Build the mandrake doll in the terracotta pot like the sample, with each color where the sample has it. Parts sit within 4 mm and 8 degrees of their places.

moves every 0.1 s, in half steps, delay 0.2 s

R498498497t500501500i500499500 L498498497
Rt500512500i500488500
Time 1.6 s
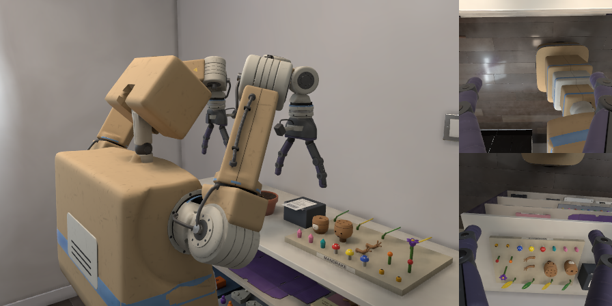C513 R543569481500600500438500579126t500426646i500574647e516510430 L489570555500600500562500421126t500575646i500426647e438509532

hold
Rt500510499i500490499
Rt500507499i500490499
Rt500506500i500489500
Rt500506500i500488500
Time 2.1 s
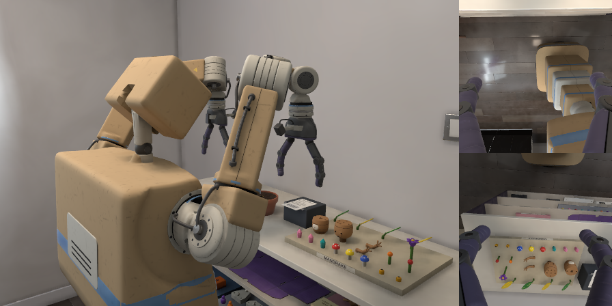C513 R543569481500600500438500579105t500439646i500560647e516510430 L489570555500600500562500421126t500575646i500426647e438509532

Rt500506500i500488500
Rt500507500i500488500
R499496496t500508500i500488500
R498496494t500508500i500488500
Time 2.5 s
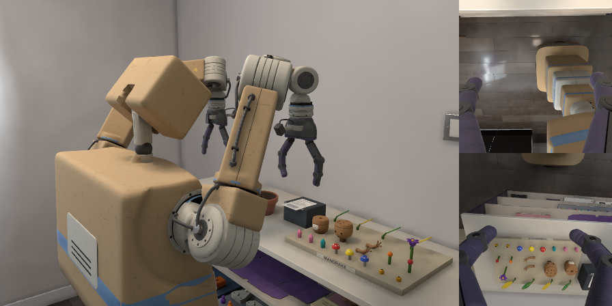C513 R543569481500600500438500579083t500447646i500546647e516510430 L489570555500600500562500421126t500575646i500426647e438509532

Rt500508500i500488500
Rt500508500i500488500
R498498497t500509500i500488500
Rt500512500i500493500
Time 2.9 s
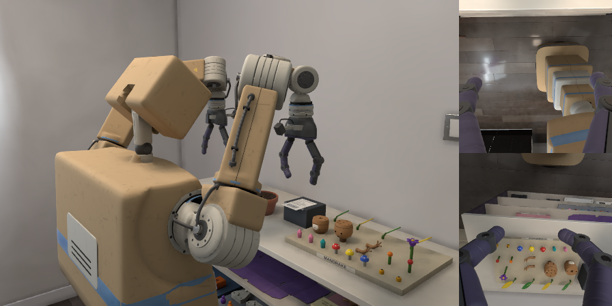C513 R543569481500600500438500579061t500456646i500534647e516510430 L489570555500600500562500421126t500575646i500426647e438509532

Rt500512500i500495500
R498496497t500512500i500496500 L498496497
R498490497t500503500i500497499e500492500 L498490497e502492496
R499478496t500510497i500482494e502480499 L498478497e500478493
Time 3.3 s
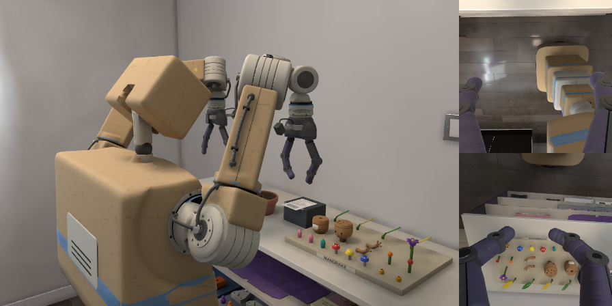C513 R543568481500600500438500579038t500469646i500523647e516510430 L489570555500600500562500421126t500575646i500426647e438509532

R499466496t500503500i500498500e501470502 L498466497e500466493
R498456497t500512497i500485495e499464506 L499456496e500458490
R498450497t500501502i500508503e493460507 L500448497e504454488
R499440498t500499501e485458510 L499440498e518460487
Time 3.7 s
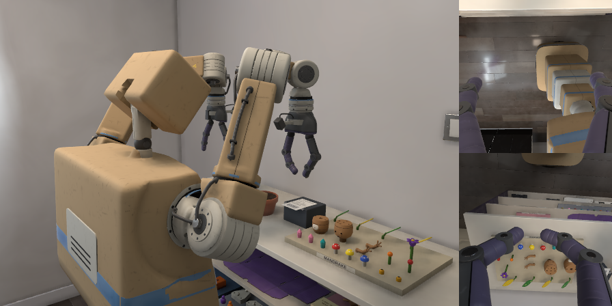C513 R543564480500600500439500579017t500479645i500512644e515506429 L489566555500600500562500421126t500575646i500426647e437504530

R499446498e491460509 L499446498e517464496
R498452497e497460507 L499452498e515464497
R498454497e501460504 L498452497e510460497
R500454497e501460504 L499454496e509460499
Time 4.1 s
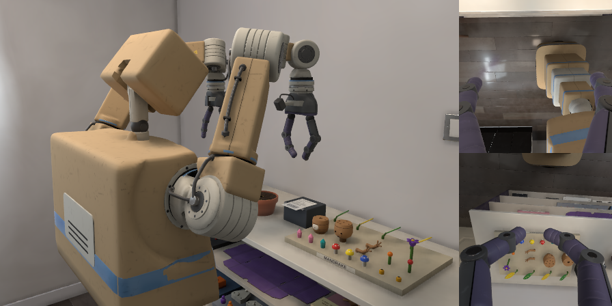C513 R543552480500600500438500579023t500480646i500519647e513494430 L489554555500600500561500421126t500575646i500426647e439493528

R500454497e501460504 L499454496e506460498
R498454497e501460504 L499454498e507460500
R498450497e498458504 L499450498e510460497
R498452497e501458504 L498452497e507458500
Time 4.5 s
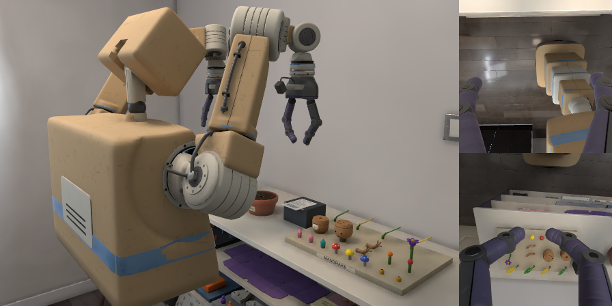C513 R543544481500600500438500579024t500479646i500520647e512487430 L489546555500600500562500421126t500575646i500426647e440486528

R499454496e501458504 L498452497e507460500
R499454496e502458503 L498452497e507460500
R499452498e500458503 L498452497e509460499
R498454497e501460504 L498454497e506460498
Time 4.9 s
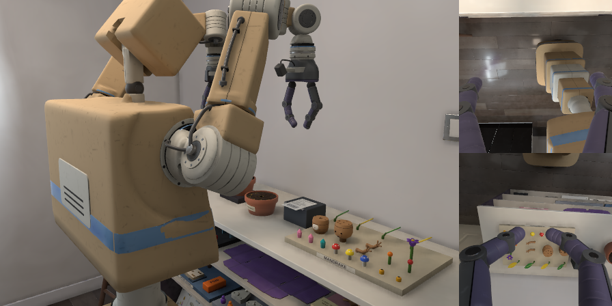C513 R543533480500600500438500579024t500479646i500520647e512475430 L489534555500600500562500421126t500575646i500426647e440474528

R498452497e501458504 L499454498e506460498
R498456497e506458501 L499456498e501456502
R499466496e513460498 L499466496e491456509
R499478496e512474499 L499478496e495470506
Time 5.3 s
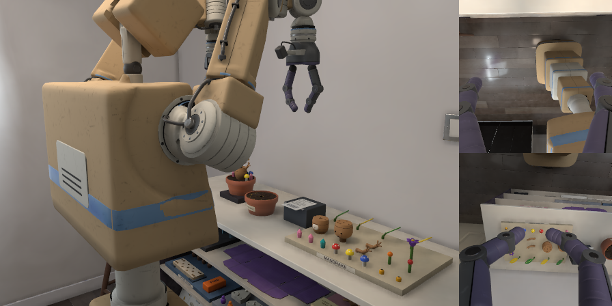C513 R543523481500600500438500579024t500479646i500520647e512465430 L489525556500600500562500421126t500575646i500426647e440465528

L498488497e502490503
Le506502498
hold
R498496497
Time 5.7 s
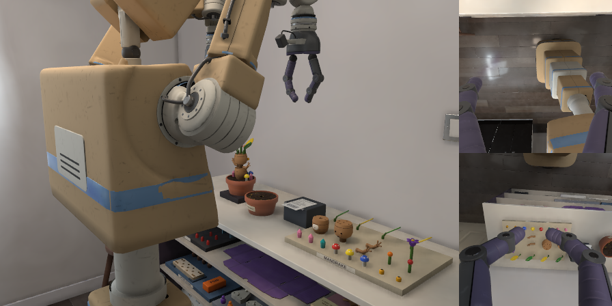C513 R543519481500600500438500579024t500479646i500520647e514461429 L489521555500600500562500421126t500575646i500426647e439460529

hold
hold
B503504503
B508511509
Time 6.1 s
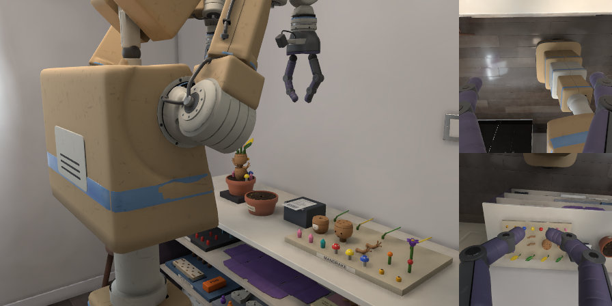C513 R543519481500600500438500579024t500479646i500520647e513461430 L489521556500600500562500421126t500575646i500426647e439460529

L498500501 B515520516
B521529522
B527537528
B531544534
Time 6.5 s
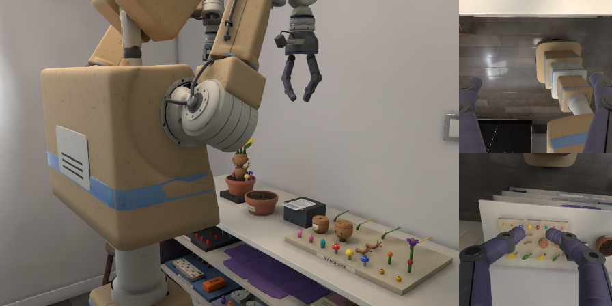C513 R542519490500600500436500577024t500479646i500520647e513462442 L486521563500600500564500423126t500575646i500426647e436461538

B535550539
B538554542
B539555543
B540557544
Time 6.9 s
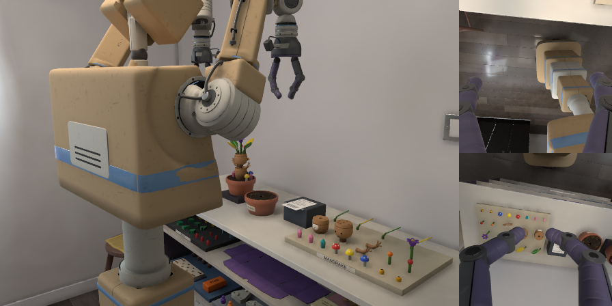C513 R537519519500600500429500571024t500479646i500520647e512461465 L474521587500600500570500429126t500575646i500426647e427461554

B540557544
B538554542
B536551540
B533547536
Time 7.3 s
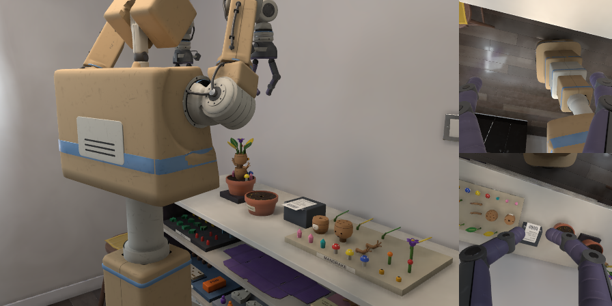C513 R522519563500600500420500560024t500479646i500520647e506461510 L451521621500600500580500440126t500575646i500426647e407460585

B527539530
B523533525
B517523518
B511514511
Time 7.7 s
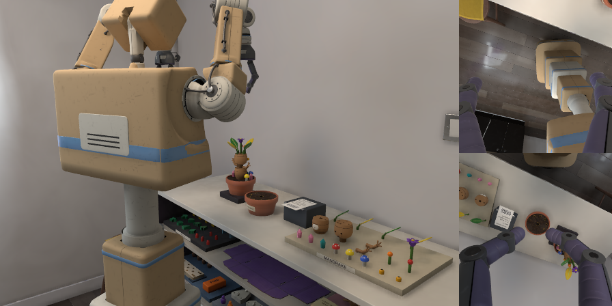C513 R510519590500600500415501553024t500479646i500520647e500461531 L433521642500600500585500447126t500575646i500426647e395460599

B504505505
hold
hold
hold
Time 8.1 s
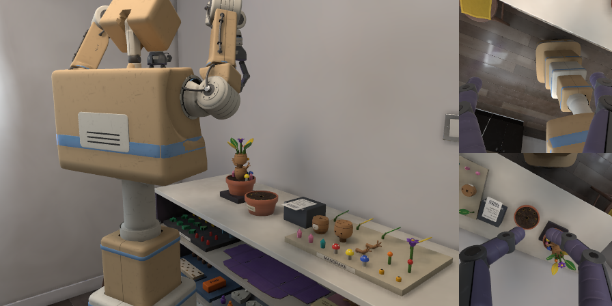C513 R504519600500600500413500549024t500479646i500520647e497461541 L426521649500600500587500451126t500575646i500426647e390460605

hold
hold
hold
hold
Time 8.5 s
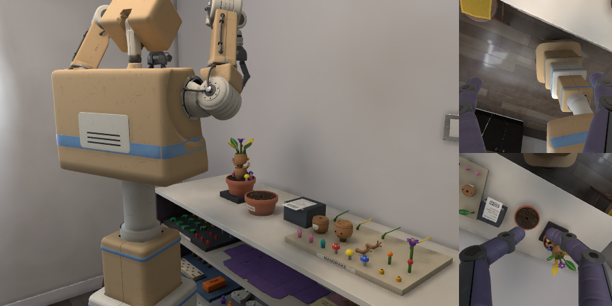C513 R504519600500600500413500549024t500479646i500520647e496461541 L426521649500600500587500451126t500575646i500426647e390460605

hold
hold
R501500494
R509512489
